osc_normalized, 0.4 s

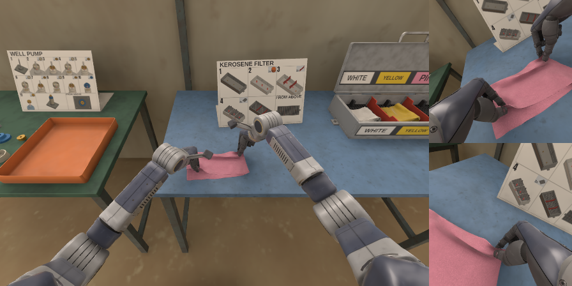R 650 -107 24, -17 21 -96, 99 1 -17, 0, tips 15 38 125, 17 52 126, 6 45 63, -10 43 56, -22 42 51. L 574 67 17, 3 -20 -98, -100 0 -3, 0, tips 15 -38 125, 17 -51 125, 6 -43 68, -10 -40 60, -21 -40 55. Base. Head 0 45. Camera 116 0 615, 70 0 -71, 0 -100 0

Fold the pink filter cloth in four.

[0.000, 0.000, 0.000, 0.000, 0.000, 0.000, 1.00, 0.000, 0.000, 0.000, 0.000, 0.000, 0.000, 0.000, 0.000, 0.000, 0.000, 0.000, 0.000, 0.000, 0.000, 0.000, -0.001, 0.000, 0.015, 0.000, 0.000, 0.000, 1.00, 0.007, -0.017, -0.013, 0.008, 0.016, -0.018, 0.000, 0.000, -0.018, 0.000, -0.005, -0.009, -0.003, -0.007, -0.016, 0.000, 0.000, 0.000, 0.000, 0.000]
